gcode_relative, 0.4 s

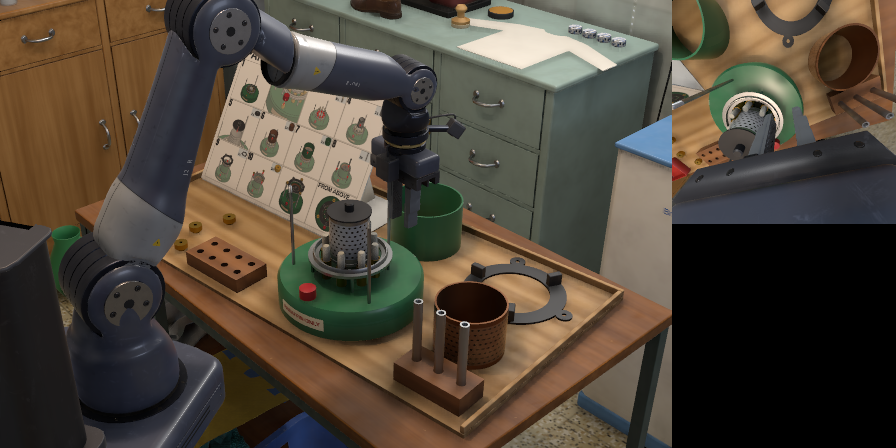R 437 -295 204, 0 1 -100, -57 -82 -1, 27. Base. Camera -803 -616 946, 81 28 -51, 32 -95 -2

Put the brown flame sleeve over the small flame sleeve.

G91 G1 X-14.2 Y-63.6 Z-47.6 A0.0 B0.0 C0.0 S20.5
